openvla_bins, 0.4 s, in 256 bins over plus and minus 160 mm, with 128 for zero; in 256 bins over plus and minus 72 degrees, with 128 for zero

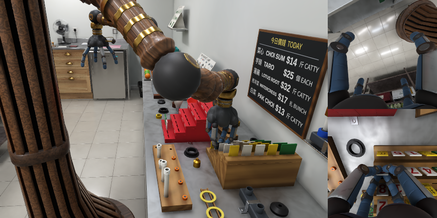R 235 148 979, -2 92 40, 77 27 -58, 10, tips 0 -15 179, 14 -1 180, 0 14 179, -14 0 180. L -420 -302 1504, -2 92 39, 50 35 -79, 195, tips 0 110 179, 110 0 179, 0 -110 179, -110 0 179. Base. Camera 602, 2 -92 -39

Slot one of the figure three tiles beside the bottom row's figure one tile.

129 123 126 128 128 128 1 128 137 123 114 128 120 128 112 120 139 128 120 128 128 128 128 128 128 255 128 128 128 128 128 128 128 128 128 128 128 128 128 128 128
